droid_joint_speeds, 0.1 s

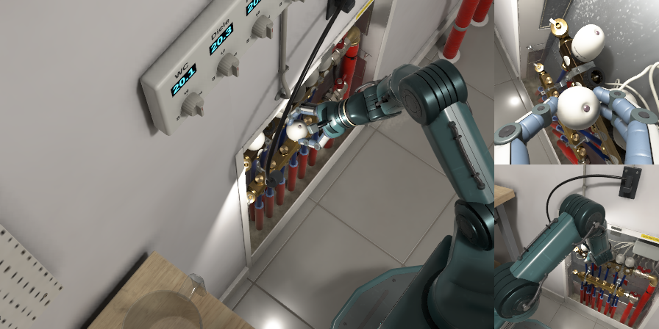R joints 68 -47 54 109 -73 -37 74, 537 -156 643, 59 39 -71, 80 -39 46, 34, tips 0 -23 121, 10 22 122, -10 27 123. Torso joints 479. Camera 145 455 2206, 25 -28 -92, -79 -62 -3

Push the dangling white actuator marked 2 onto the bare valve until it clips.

[0.00, 0.00, 0.00, 0.00, 0.00, 0.00, 0.00, 0.82, 0.000, 0.000, 0.000, 0.000, 0.000, 0.000, 0.000, 0.000, 0.000, 0.000]
